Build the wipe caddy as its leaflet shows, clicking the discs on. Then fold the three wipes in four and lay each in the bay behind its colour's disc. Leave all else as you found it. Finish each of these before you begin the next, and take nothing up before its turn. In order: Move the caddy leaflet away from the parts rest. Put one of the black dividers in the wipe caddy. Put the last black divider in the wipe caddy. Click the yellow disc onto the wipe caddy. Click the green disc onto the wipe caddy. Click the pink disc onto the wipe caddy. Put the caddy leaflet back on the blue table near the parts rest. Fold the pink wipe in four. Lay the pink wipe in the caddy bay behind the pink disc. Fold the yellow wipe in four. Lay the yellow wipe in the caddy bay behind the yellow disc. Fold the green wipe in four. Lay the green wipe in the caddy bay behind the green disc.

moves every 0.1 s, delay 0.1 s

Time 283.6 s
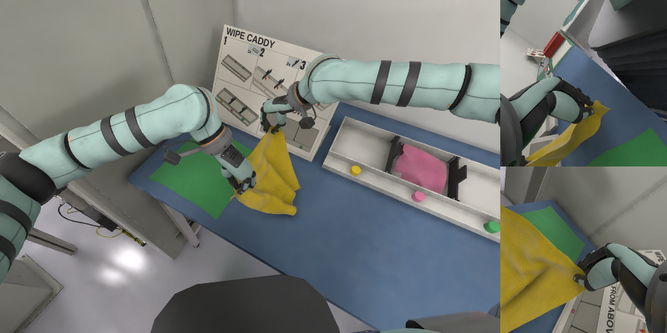C554 R516601352500600500413500549000t514533603i520545605m505544605e600543306 L495603309500600500412500548000t514466603i520456606m504460604e412571292

R497461497 L492459498500501500500
R497462497 L492460498
R498465497 L492463498
R498473498 L494471499
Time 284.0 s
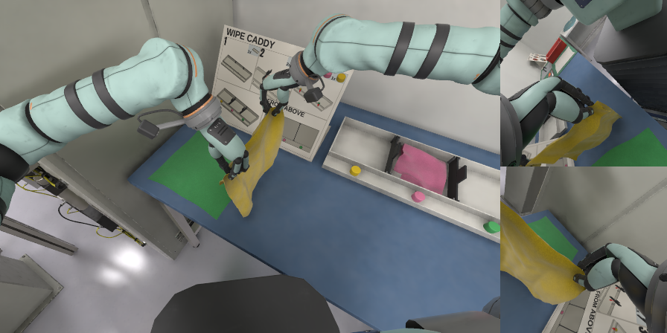C554 R515586351500600500413500549000t514533603i520545605m505544605e600535305 L492587308500600501413500549000t514466603i520456606m504460604e409559294

R498482499 L496480499
R499490499 L498489499
R500496499
L500499499
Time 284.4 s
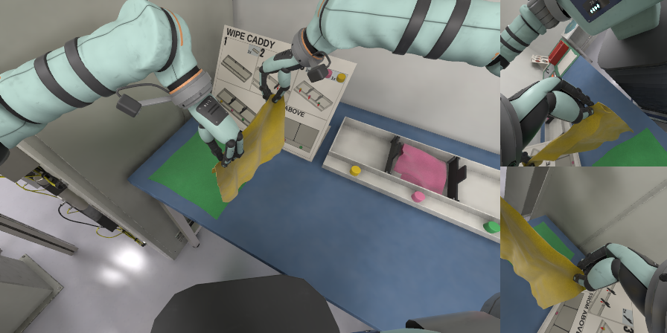C554 R515580351500600500413500549000t514533603i520545605m505544605e599533305 L491580308500600500413500549000t514466603i520456606m504460604e408555294

hold
hold
hold
hold
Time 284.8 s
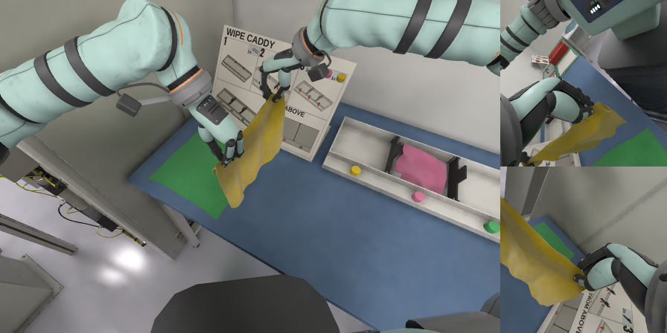C554 R515580351500600500413500549000t514533603i520545605m505544605e599533305 L491580308500600500413500549000t514466603i520456606m504460604e408555294

hold
hold
hold
hold
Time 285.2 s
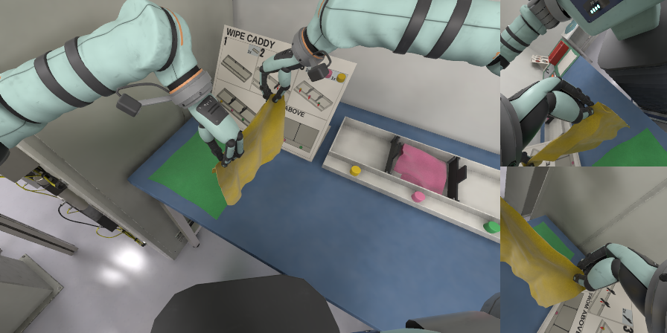C554 R515580351500600500413500549000t514533603i520545605m505544605e599533305 L491580308500600500413500549000t514466603i520456606m504460604e408555294

L499499498
hold
hold
hold
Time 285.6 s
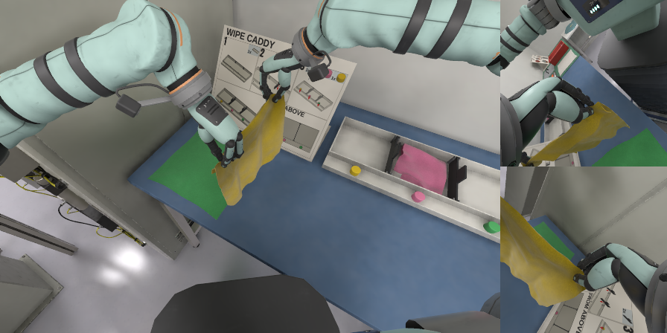C554 R515580351500600500413500549000t514533603i520545605m505544605e599533305 L491581308500600500413500549000t514466603i520456606m504460604e408555294

hold
hold
hold
hold
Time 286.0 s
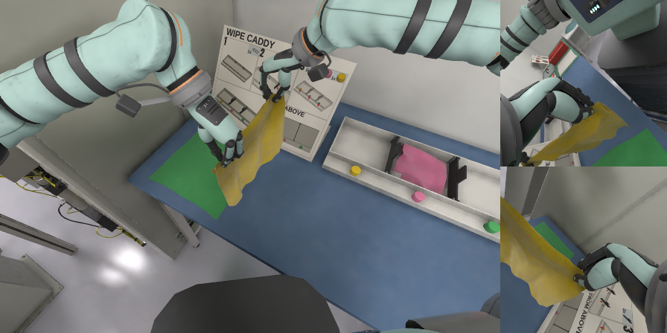C554 R515580351500600500413500549000t514533603i520545605m505544605e599533305 L491581308500600500413500549000t514466603i520456606m504460604e408555294

hold
hold
hold
hold
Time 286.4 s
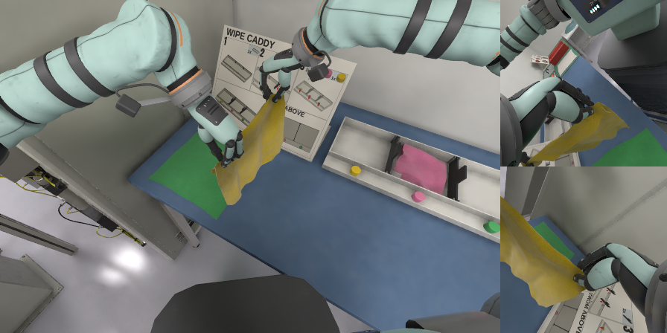C554 R515580351500600500413500549000t514533603i520545605m505544605e599533305 L491581308500600500413500549000t514466603i520456606m504460604e408555294

hold
hold
hold
hold
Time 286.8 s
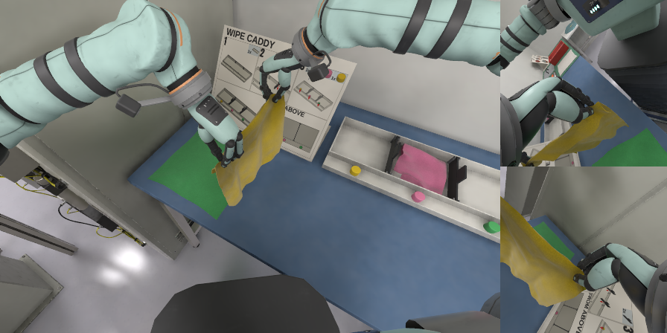C554 R515580351500600500413500549000t514533603i520545605m505544605e599533305 L491581308500600500413500549000t514466603i520456606m504460604e408555294

hold
hold
hold
hold
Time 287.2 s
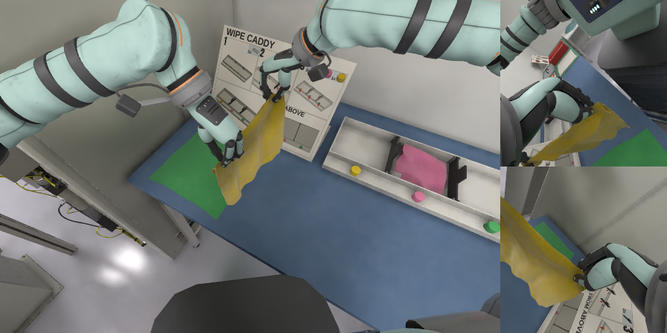C554 R515580351500600500413500549000t514533603i520545605m505544605e599533305 L491581308500600500413500549000t514466603i520456606m504460604e408555294

hold
hold
hold
hold
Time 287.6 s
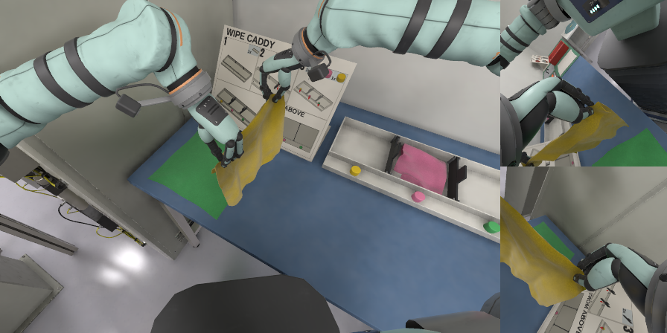C554 R515580351500600500413500549000t514533603i520545605m505544605e599533305 L491581308500600500413500549000t514466603i520456606m504460604e408555294

hold
hold
hold
hold
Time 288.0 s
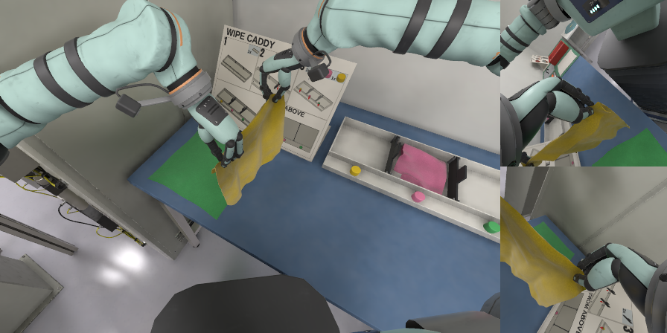C554 R515580351500600500413500549000t514533603i520545605m505544605e599533305 L491581308500600500413500549000t514466603i520456606m504460604e408555294

hold
hold
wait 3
R504509496 L504509496
R508519494 L508520494
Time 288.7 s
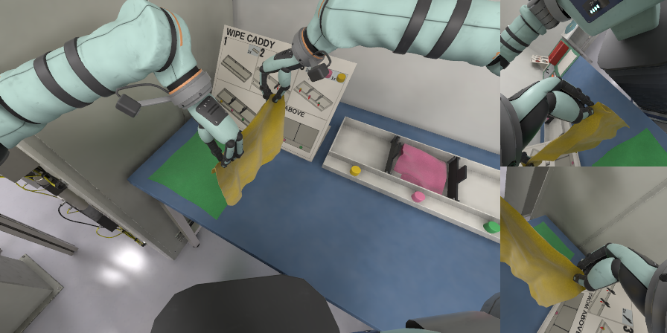C554 R516582351500600500413500549000t514533603i520545605m505544605e600534304 L492582308500600500413500549000t514466603i520456606m504460604e408557294

R512524493 L511525492e508522501
R514526491 L514526490e510523501
R518525489 L518525488e513521501
R522523486 L521523486500500500500e516519502
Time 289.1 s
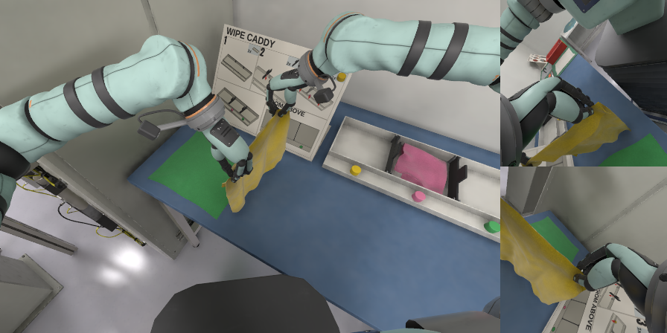C554 R521592348500600500413500549000t514533603i520545605m505544605e606539301 L497592304500600500413500549000t514466603i520456606m504460604e413565294

R524523484 L524522484
R525523484 L525522484
R525522485 L524523485
R524523485 L524523485
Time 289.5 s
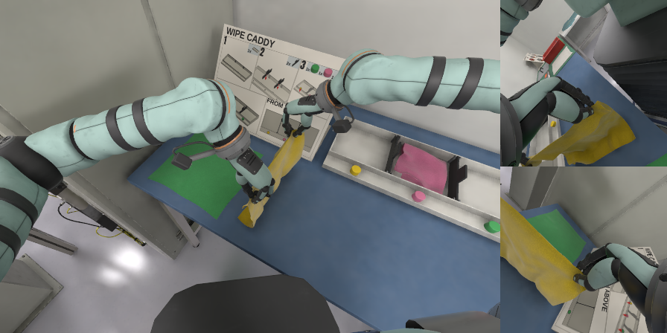C554 R532602342500600501413500549000t514533603i520545605m505544605e615543294 L508603298500600500413500549000t514466603i520456606m504460604e421573295

R523524485 L523523485
R523524485 L523524485
R523523485 L523524484
R523523485e510502486 L523523485
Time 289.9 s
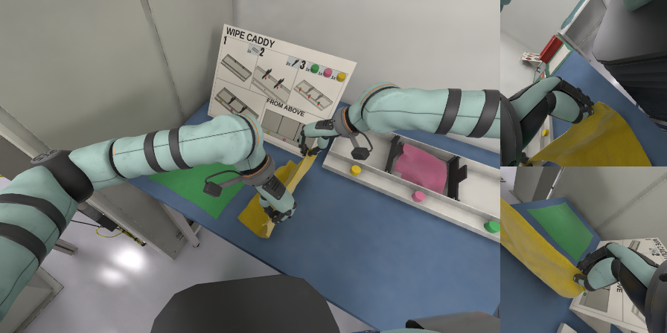C554 R543614336500600500413500549000t514533603i520545605m505544605e621546286 L519615292500600500413500549000t514466603i520456606m504460604e430581294

R522523485 L522523486
R521523486 L521523486
R520523487 L519523487e519520491
R519522488 L519522488e519519490
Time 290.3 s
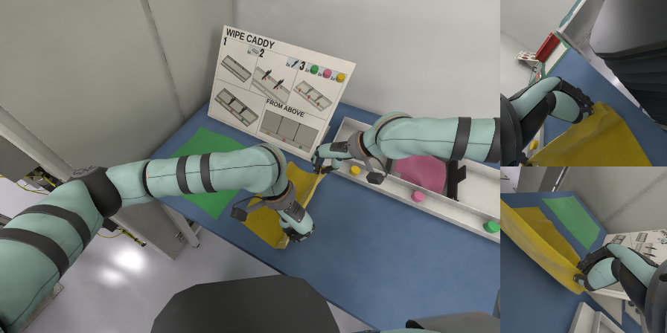C554 R554626329500600500413500549000t514533603i520545605m505544605e625547280 L530627286500600500413500549000t514466603i520456606m504460604e439589291

R519521488 L518521488
R518520488 L517520488
R517519488 L517519488
R517516489 L517516488
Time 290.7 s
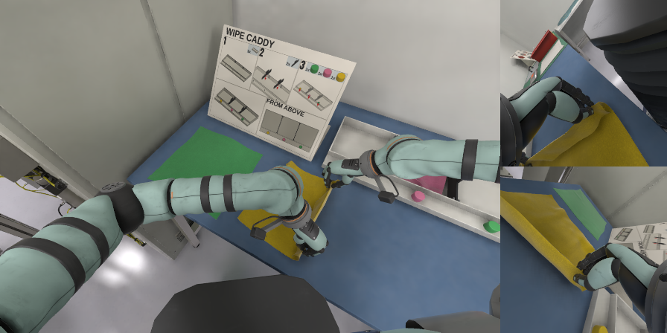C554 R561635325500600500413500549000t514533603i520545605m505544605e628549276 L537636282500600500413500549000t514466603i520456606m504460604e447595287

R514512491 L514512490
R511509492 L511508492
R506504495 L506504495
hold
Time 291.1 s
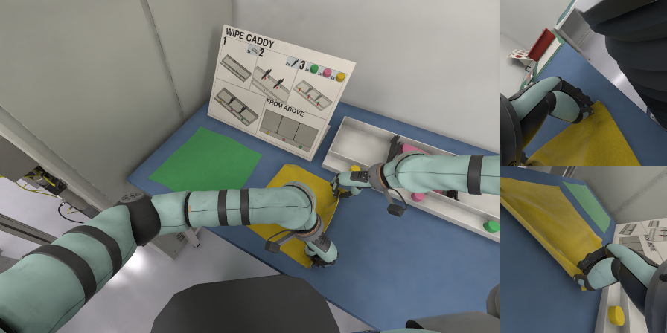C554 R568641322500600500413500549000t514533603i520545605m505544605e629550273 L543641279500600500413500549000t514466603i520456606m504460604e452597285

hold
hold
hold
hold
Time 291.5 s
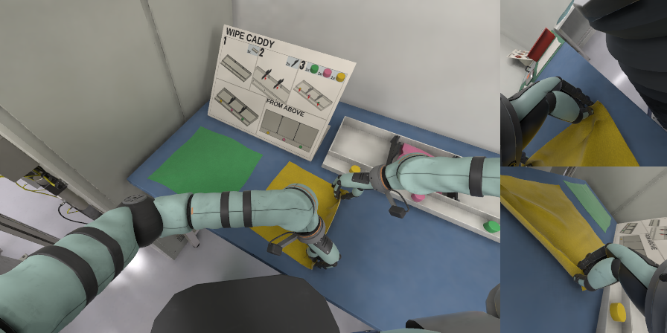C554 R568641322500600500413500549000t514533603i520545605m505544605e629550273 L543642278500600500413500549000t514466603i520456606m504460604e452598285

R498498499
hold
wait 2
R499499498t500508497i498495498m500496498 L500498498t500491496i498505497m501502498
R500499497t499496500i500506500m501508500 L501497497t499504500i500493500m501490501
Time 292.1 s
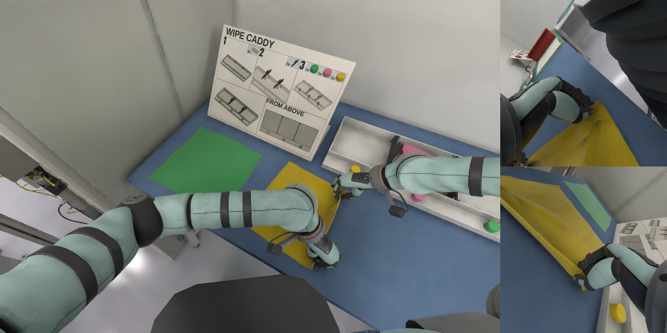C554 R568641322500600500413500549000t514533603i520545605m505544605e629550273 L544642278500600500413500549000t514466603i520456606m504460604e452598285

R503499496t499482502i500517501m501518501 L504497496t499519502i501483501m501480502
R506499495t499477502i501520501m500522501 L506497495t499524502i500477501m500477502
R508499494i500516500m500519500 L508497494t499521501i500481500
R509498493i499511500m500510500 L510498493i499489499m500487500e511495501
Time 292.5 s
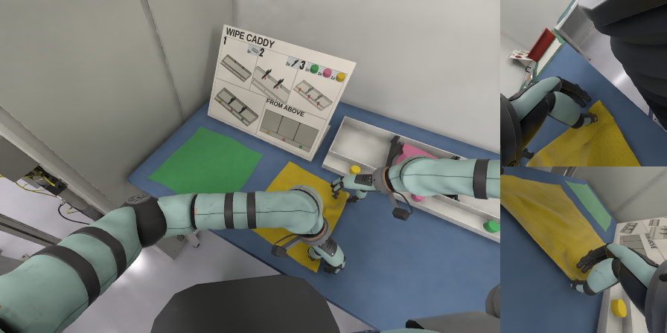C554 R571641320500600500413500549037t513514605i521563606m505565606e630549271 L546641277500600500413500549036t513485605i521436606m505438606e455597284

R510498492 L510499492e512492503
R511498492i500503500m500501500 L510498493e512492503
R509497493 L510497493e511493503
R508494493 L509494494e511490505
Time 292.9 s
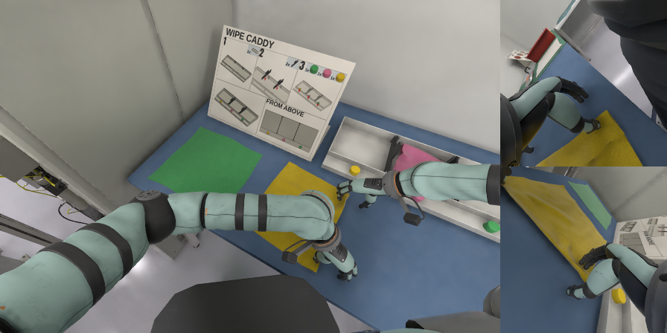C554 R575641317500600500413500549046t513510605i520568606m505568605e631547268 L551641274500600500413500549046t513490604i520432605m505431606e460594286

R505485495 L505484495e507480512
R501476498 L501473498e504468519
R493469503500501500500 L491468505500501500500e495460524
R484467509 L481468512500502500500e485466521
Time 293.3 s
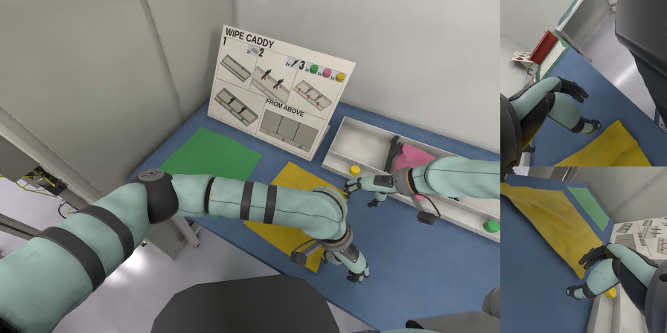C554 R576632317500600501413500550046t513510605i520568606m505568605e632541264 L551631274500600500413499549046t513490604i520432605m505431606e460581294

R473474517499502500500 L470475520500503500500
R465483523500503500500 L462484526499503500500
R465488524500503500500 L461489526499503500500
R469489521500503500500 L465490523500503500500
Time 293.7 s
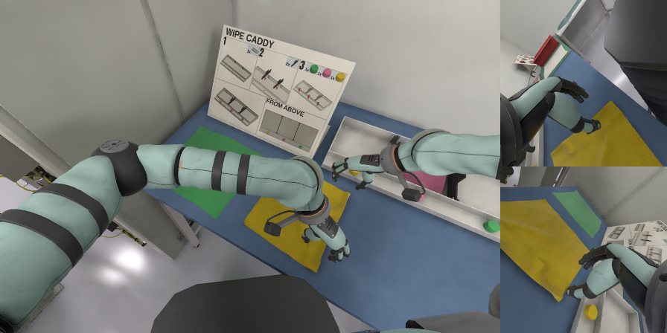C554 R563623326500600500415501553046t513510605i520568606m505568605e629543272 L537623284500600500415500553046t513490604i520432605m505431606e446574298

R477491514501503500500 L474492516500503501500
R486494508 L483495510
R493496503 L491497504
L497498500500500500500
